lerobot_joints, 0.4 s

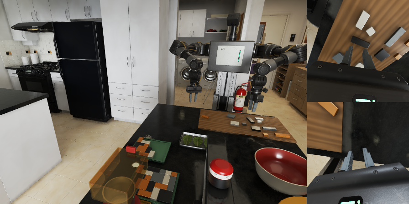R joints 99 24 -122 100 -61 3 -47, 524 -209 1011, 0 0 -100, 52 -86 0, 30. L joints 96 26 -117 100 -65 1 103, 522 210 1009, 0 0 -100, 86 51 -1, 30. Torso joints 885. Base. Camera 1817 47 1496, -84 -40 -36, -42 91 0
{"right_j1.pos": 98.9, "right_j2.pos": 24.5, "right_j3.pos": -121.9, "right_j4.pos": 100.0, "right_j5.pos": -61.1, "right_j6.pos": 3.1, "right_j7.pos": -46.9, "right_grip.pos": 27, "left_j1.pos": 96.1, "left_j2.pos": 26.0, "left_j3.pos": -116.8, "left_j4.pos": 99.8, "left_j5.pos": -65.1, "left_j6.pos": 1.5, "left_j7.pos": 103.1, "left_grip.pos": 27, "t1.pos": 885.2, "forward.pos": 0.0, "left.pos": 0.0, "turn_left.pos": 0.0}

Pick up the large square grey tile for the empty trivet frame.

{"right_j1.pos": 98.9, "right_j2.pos": 24.9, "right_j3.pos": -121.9, "right_j4.pos": 100.6, "right_j5.pos": -61.0, "right_j6.pos": 2.7, "right_j7.pos": -46.9, "right_grip.pos": 27, "left_j1.pos": 96.1, "left_j2.pos": 25.7, "left_j3.pos": -116.8, "left_j4.pos": 99.9, "left_j5.pos": -65.2, "left_j6.pos": 1.4, "left_j7.pos": 103.5, "left_grip.pos": 27, "t1.pos": 885.2, "forward.pos": 19.5, "left.pos": 0.4, "turn_left.pos": 2.4}
